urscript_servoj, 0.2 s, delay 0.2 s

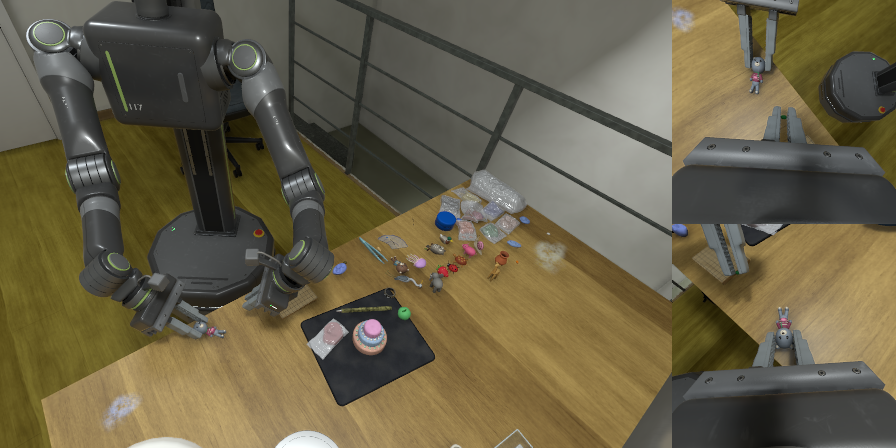R joints 61 -16 35 37 -68 118, 657 178 766, 10 70 -71, 99 -15 0, 25. L joints 45 30 62 66 -110 -85, 616 285 805, -6 -60 -80, -100 9 1, 9. Torso joints 585. Camera 1056 397 1510, -70 8 -71, 2 100 9
servoj([1.0614, -0.2739, 0.6076, 0.6526, -1.1941, 2.0528]) # right
rq_move(196) # right
servoj([0.7877, 0.5309, 1.0769, 1.1510, -1.9255, -1.4793]) # left
rq_move(234) # left
set_torso([0.585])

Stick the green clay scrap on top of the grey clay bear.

servoj([1.0617, -0.2755, 0.6073, 0.6492, -1.1926, 2.0540]) # right
rq_move(204) # right
servoj([0.9793, 0.3949, 0.7279, 1.0318, -1.8547, -1.6649]) # left
rq_move(235) # left
